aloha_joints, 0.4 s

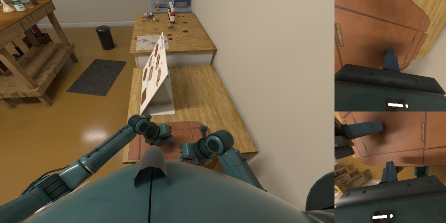R joints -10 11 -18 121 30 -90 27, 314 -81 47, 13 45 -88, 1 -89 -46, 0. L joints 26 14 -52 86 53 -64 43, 411 -49 15, 4 -59 -80, 0 -81 59, 0. Torso joints 462. Base. Head -5 50. Camera 103 -5 606, 64 -5 -77, -8 -100 0
[0.454, 0.246, -0.902, 1.496, 0.921, -1.118, 0.756, 0.00, -0.168, 0.197, -0.313, 2.117, 0.521, -1.573, 0.477, 0.00, 0.462, 0.000, 0.000, 0.000, -0.082, 0.879]

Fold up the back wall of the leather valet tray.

[0.452, 0.235, -0.911, 1.462, 0.909, -1.102, 0.744, 0.00, -0.334, 0.189, -0.392, 2.126, 0.407, -1.403, 0.468, 0.00, 0.462, 0.000, 0.000, 0.000, -0.081, 0.879]
